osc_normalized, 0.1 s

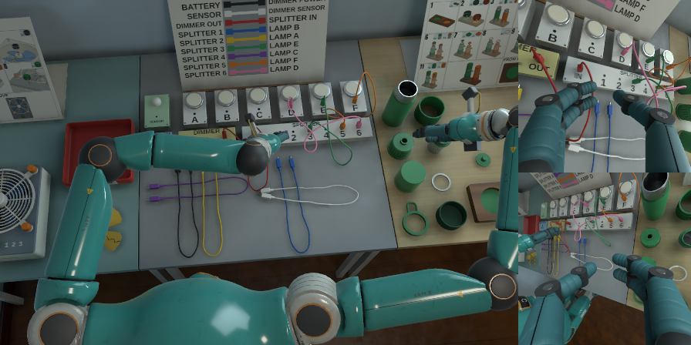R 438 -531 283, 34 48 -81, 16 -88 -45, 21, tips 0 -19 146, 12 18 147, -12 19 147. L 528 -191 135, 57 -22 -79, 8 -95 32, 21, tips 0 20 145, 12 -19 146, -12 -18 146. Base. Camera -19 -120 1270, 37 -3 -93, -8 -100 0

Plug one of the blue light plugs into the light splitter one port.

[0.000, 0.000, 0.000, 0.000, 0.000, 0.000, 0.67, 0.000, 0.000, 0.000, 0.000, 0.000, 0.000, 0.000, 0.000, 0.000, -0.035, -0.082, -0.038, 0.157, -0.109, -0.061, 0.67, 0.000, 0.000, 0.000, 0.000, 0.000, 0.000, 0.000, 0.000, 0.000, 0.000, 0.000, 0.000]
